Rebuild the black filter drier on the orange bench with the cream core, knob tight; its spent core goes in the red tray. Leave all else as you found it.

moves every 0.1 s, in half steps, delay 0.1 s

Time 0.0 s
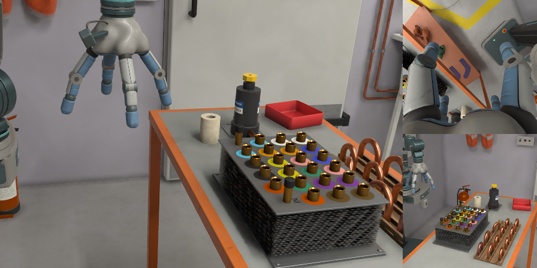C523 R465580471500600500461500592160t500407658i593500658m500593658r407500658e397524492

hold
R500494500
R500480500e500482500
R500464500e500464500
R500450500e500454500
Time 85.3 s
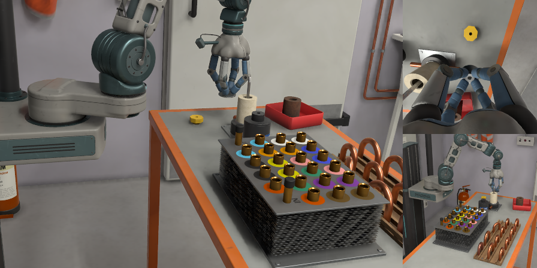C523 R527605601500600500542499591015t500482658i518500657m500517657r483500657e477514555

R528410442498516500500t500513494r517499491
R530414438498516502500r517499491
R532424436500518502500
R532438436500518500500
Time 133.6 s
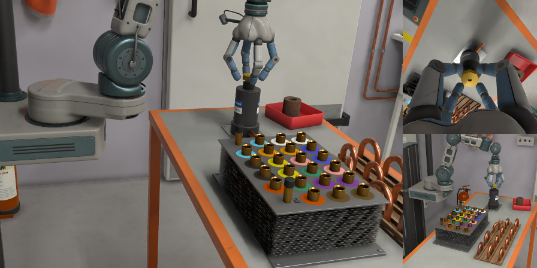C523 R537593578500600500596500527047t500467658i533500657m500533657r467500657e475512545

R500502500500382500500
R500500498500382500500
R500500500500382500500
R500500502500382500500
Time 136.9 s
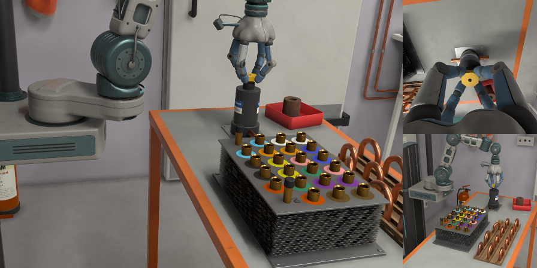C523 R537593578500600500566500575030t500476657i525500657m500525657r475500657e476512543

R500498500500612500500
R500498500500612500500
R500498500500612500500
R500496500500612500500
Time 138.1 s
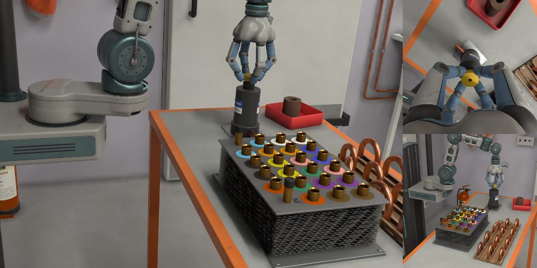C523 R537593578499600500523500403030t500476657i525500657m500525657r475500657e474511549

R500496498500532498500
R500496498500524500500
R500496498500522500500
R500496498500522500500
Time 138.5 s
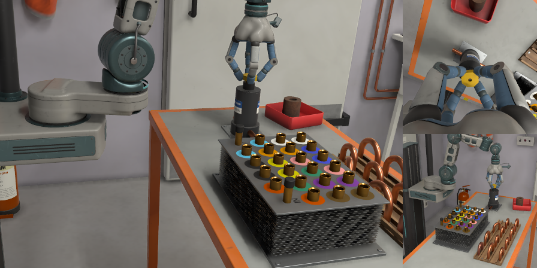C523 R537593578500600500499500400030t500476657i525500657m500525657r475500657e473511550

R500496498500522500500
R500496498500522500500
R500496498500522500500
R500496498500522500500
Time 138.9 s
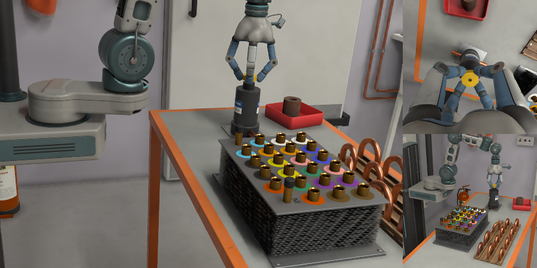C523 R537593578500600500486500401030t500476657i525500657m500525657r475500657e473511551

R500496498500522500500
R500496498500524500500
R500496498500524498500t500524487i465501477m499463476
R500496498500524498500
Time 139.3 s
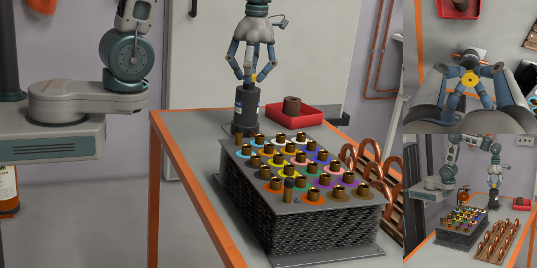C523 R538593578500600500473500404030t500476657i525500657m500525657r475500657e473511551

R500496498500524500500
R500496498500526500500
R500500500500496500500
hold
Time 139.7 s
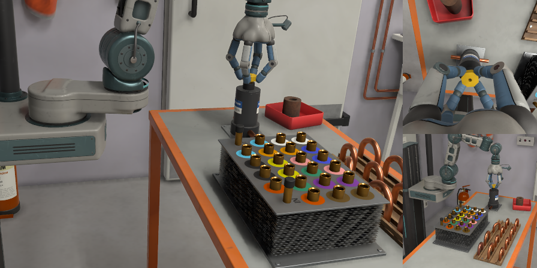C523 R538593578500600500460500408030t500476657i525500657m500525657r475500657e473511552

hold
Ri465501477m499463477
hold
Rt500518491i473501484m499471484r528501484
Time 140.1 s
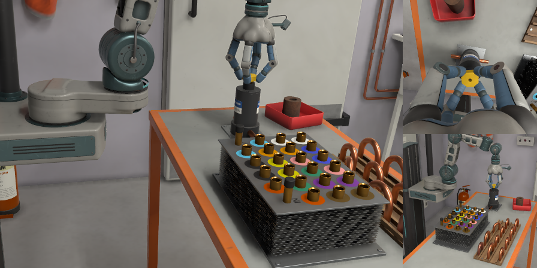C523 R538593578500600500466500406030t500476657i525500657m500525657r475500657e473511552

R500498498500504500500t500506498i490500496m500490496r510500496
R500498498500506500500t500499500i501500500m500501500r499500500
Rt500497500i503500500m500503500r497500500
R500496500t500495500i505500500m500505500r495500500
R500482500t500483500i517500500m500517500r483500500
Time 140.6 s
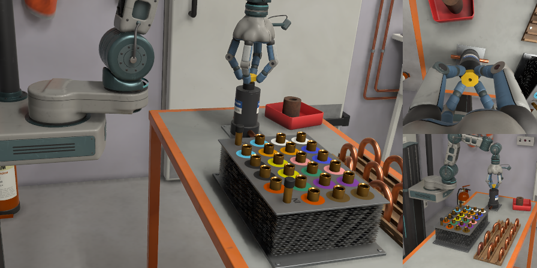C523 R537593578500600500463500407036t500473657i527500657m500527657r472500657e473511552

R500464500t500476500i523500500m500522500r477500500
R498446500t500482500i519500500r481500500
R498438500i510500500m500510500r490500500
R500448500
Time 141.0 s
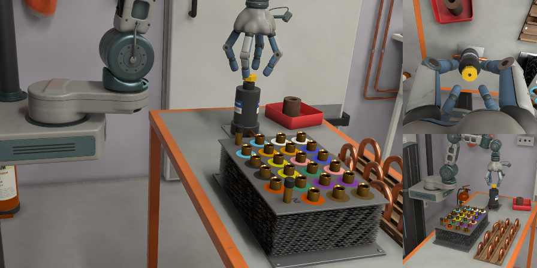C523 R537584578500600500463500407077t500451658i548500657m500547657r452500658e471510551

R500466500
R500484500
hold
hold
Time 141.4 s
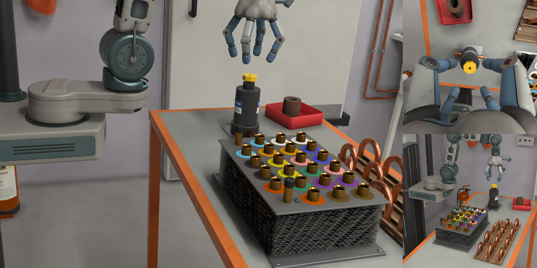C523 R537578578500600500463500407079t500450658i549500657m500549658r451500658e470510552

hold
hold
hold
hold
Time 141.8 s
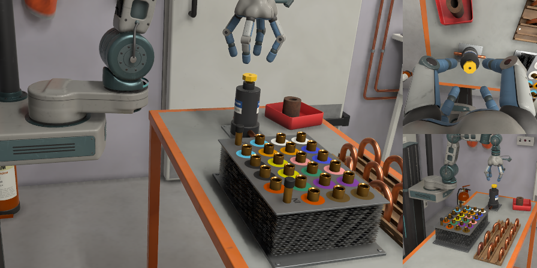C523 R537578578500600500463500407079t500450658i549500657m500549658r451500658e470510552

hold
hold
hold
hold
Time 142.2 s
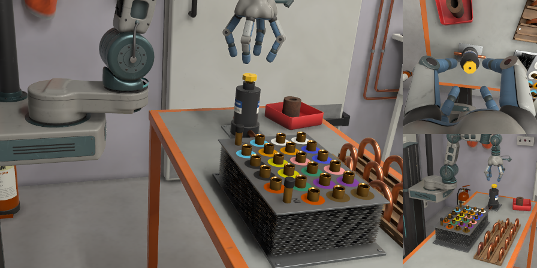C523 R537578578500600500463500407079t500450658i549500657m500549658r451500658e470510552

done
